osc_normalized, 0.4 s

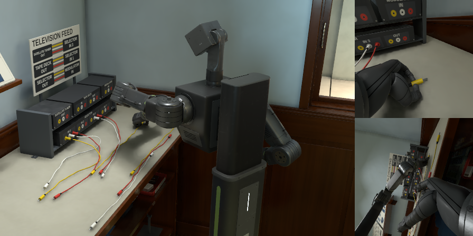R 244 -117 63, 2 86 50, 98 8 -18, 81, tips 13 -11 103, 18 89 104, 4 90 105, -10 90 102, -23 87 86. L 616 -88 -2, 28 -46 -84, -86 -51 0, 2, tips 15 -27 90, 16 -47 91, 5 -37 56, -9 -34 50, -18 -34 46. Base. Camera -1148 1276 892, 69 -63 -36, -66 -75 3

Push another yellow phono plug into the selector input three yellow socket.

[0.000, 0.000, 0.000, 0.000, 0.000, 0.000, -1.00, 0.000, 0.000, 0.000, 0.000, 0.000, 0.000, 0.000, 0.000, 0.000, 0.000, 0.000, 0.000, 0.000, 0.000, 0.000, 0.001, 0.002, 0.106, 0.000, 0.000, 0.000, 1.00, -0.001, 0.005, 0.003, -0.004, 0.000, 0.006, -0.001, -0.002, -0.007, 0.000, -0.002, -0.007, -0.002, -0.006, -0.006, 0.000, 0.000, 0.000]
